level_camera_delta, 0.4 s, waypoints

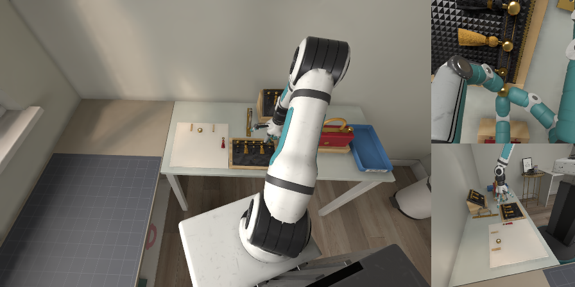R 287 861 601, 0 100 0, 75 0 67, 11, tips 0 -13 133, 104 -34 137, 8 11 133, -8 11 133, -108 -35 134. Camera 924, 0 83 56, 100 0 0

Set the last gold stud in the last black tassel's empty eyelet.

R500521500500500500496t500502498i501500499m499498499r501499499l500500500
